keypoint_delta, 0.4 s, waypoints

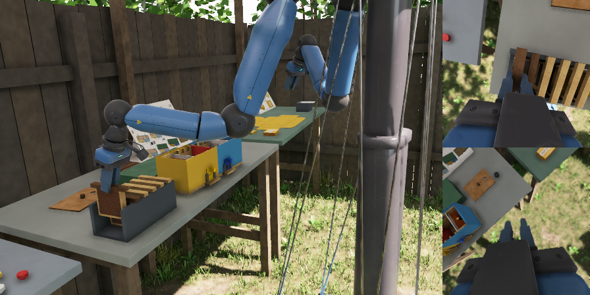R 314 162 1708, -27 85 46, 86 0 51, 19. L -346 348 975, -29 95 13, 43 1 90, 19. Base. Camera 505, -1 25 97, 100 6 0

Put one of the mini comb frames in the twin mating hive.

R500500500 L505427511492501483508501516 B500500500
